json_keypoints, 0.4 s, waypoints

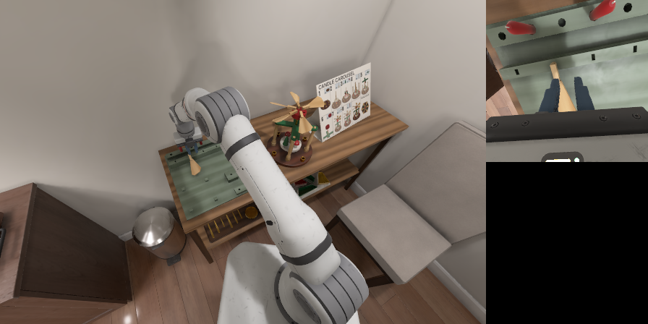R 560 462 90, 4 2 -100, 47 -88 0, 22. Camera -2 159 776, 61 7 -79, 12 -99 0
{"arm": {"points": [555.0, 459.6, 210.2, 550.3, 480.5, 90.3, 570.0, 443.7, 90.4]}}

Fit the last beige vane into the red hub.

{"arm": {"points": [546.0, 475.7, 187.5, 540.5, 497.0, 67.7, 564.0, 462.5, 67.8]}}
